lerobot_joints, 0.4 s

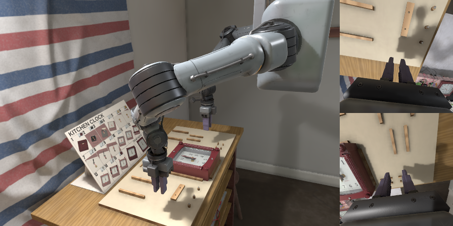R joints 84 43 -121 114 -59 -17 -22, 361 -219 116, 0 0 -100, -2 -100 0, 32. L joints 81 59 -117 111 -59 -16 -132, 367 320 115, 0 0 -100, -100 1 0, 18. Torso joints 731. Base. Camera -9 960 697, 41 -83 -37, -90 -42 -6
{"right_j1.pos": 83.5, "right_j2.pos": 43.1, "right_j3.pos": -120.6, "right_j4.pos": 113.7, "right_j5.pos": -58.8, "right_j6.pos": -17.4, "right_j7.pos": -22.1, "right_grip.pos": 34, "left_j1.pos": 81.1, "left_j2.pos": 59.3, "left_j3.pos": -116.9, "left_j4.pos": 111.4, "left_j5.pos": -59.0, "left_j6.pos": -16.2, "left_j7.pos": -132.0, "left_grip.pos": 19, "t1.pos": 730.5, "forward.pos": 0.0, "left.pos": 0.0, "turn_left.pos": 0.0}

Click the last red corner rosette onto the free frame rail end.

{"right_j1.pos": 83.6, "right_j2.pos": 43.7, "right_j3.pos": -120.7, "right_j4.pos": 113.4, "right_j5.pos": -58.7, "right_j6.pos": -17.3, "right_j7.pos": -22.9, "right_grip.pos": 34, "left_j1.pos": 81.1, "left_j2.pos": 59.3, "left_j3.pos": -116.9, "left_j4.pos": 111.4, "left_j5.pos": -59.0, "left_j6.pos": -16.2, "left_j7.pos": -131.9, "left_grip.pos": 19, "t1.pos": 730.5, "forward.pos": 0.0, "left.pos": 0.0, "turn_left.pos": 0.0}
